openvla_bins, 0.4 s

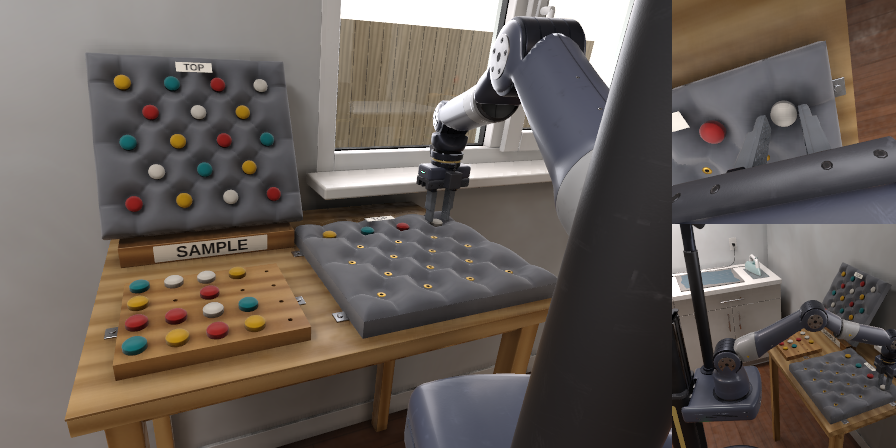R 239 -21 966, -5 92 38, 93 -9 36, 34. Base. Camera 359, 5 -93 -37

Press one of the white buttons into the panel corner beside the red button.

128 125 127 128 128 128 0 128 128 128
